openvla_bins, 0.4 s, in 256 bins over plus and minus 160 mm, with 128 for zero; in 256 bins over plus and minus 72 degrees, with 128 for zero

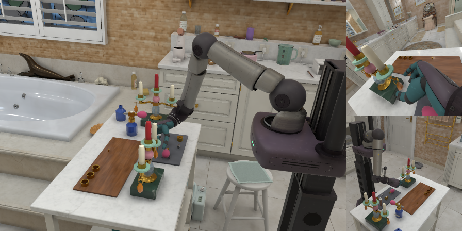R -72 127 1275, -8 86 -50, -100 -8 1, 32, tips 15 15 124, 15 79 125, 6 43 74, -10 41 66, -22 39 60. Base. Camera 1602, 4 -90 -44

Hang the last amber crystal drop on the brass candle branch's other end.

151 75 124 146 130 128 85 128 128 128 128 128 128 128 128 128 128 128 128 128 128 128 128 128 128
